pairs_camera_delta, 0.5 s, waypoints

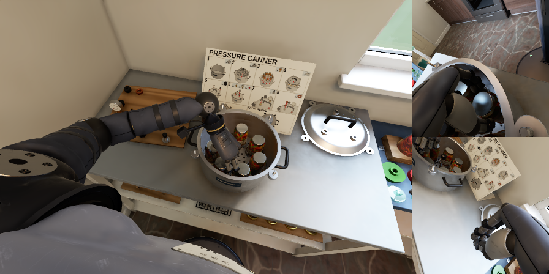R 487 124 447, -1 55 83, -42 -76 50, 0, tips 14 42 123, 24 50 126, 6 50 126, -10 42 60, -21 40 54. L 54 90 677, -2 55 83, -64 -65 41, 58, tips 15 -10 124, 24 -83 125, 6 -83 125, -10 -41 62, -21 -39 56. Base. Head 25 57. Camera 725, 0 -55 -84

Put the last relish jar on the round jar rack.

R: position x=+0 y=+0 z=+0 grip=+1 thumb thumb_x=+1 thumb_y=+2 thumb_z=+0 index index_x=-1 index_y=-2 index_z=+0 middle middle_x=+1 middle_y=-2 middle_z=-2 ring ring_x=+0 ring_y=+0 ring_z=+0 little little_x=+0 little_y=+0 little_z=+0 | L: position x=+0 y=-6 z=-9 grip=-1 thumb thumb_x=+0 thumb_y=-1 thumb_z=+0 index index_x=-1 index_y=-1 index_z=+0 middle middle_x=+0 middle_y=+0 middle_z=+0 ring ring_x=+0 ring_y=+1 ring_z=+4 little little_x=+1 little_y=+0 little_z=+3 | base forward=+0 left=+0 turn_left=+0.0
